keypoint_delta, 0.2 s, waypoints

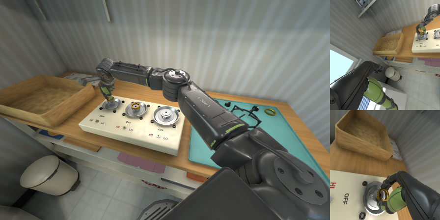R -318 380 507, 0 100 0, -70 0 72, 32, tips 15 20 125, 24 66 125, 7 69 125, -10 43 56, -22 42 51. L -477 73 -45, 0 100 0, 52 0 -85, 96, tips 15 12 123, 21 -106 124, 4 -106 125, -13 -107 122, -28 -104 102. Base. Head -32 43. Camera 1362, 0 68 73, 100 0 0

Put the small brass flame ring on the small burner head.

R497509499490499510510499489t501518496i499492498m499492497r500500500l500500500 L500500500501500500501500500 B500500500 E502500
